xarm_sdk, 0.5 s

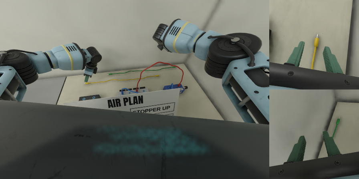R 735 -161 210, 62 -38 -68, -67 -71 -22, 41. L 504 400 79, -15 52 -84, 98 22 -3, 45. Base. Head 6 55. Camera 95 7 573, 56 6 -82, 10 -100 0
right.set_servo_cartesian([734.5, -161.4, 210.3, -162.2, -44.0, -56.3])
right.set_gripper_position(313)
left.set_servo_cartesian([504.4, 399.6, 78.8, -177.6, -32.7, 101.2])
left.set_gripper_position(344)
base.move(0.0, 0.0, 0.0)
head.move(5.6, 55.4)

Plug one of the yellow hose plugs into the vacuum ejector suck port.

right.set_servo_cartesian([734.5, -161.3, 209.8, -162.2, -44.0, -56.2])
left.set_servo_cartesian([505.4, 404.1, 71.4, -180.3, -35.1, 103.7])
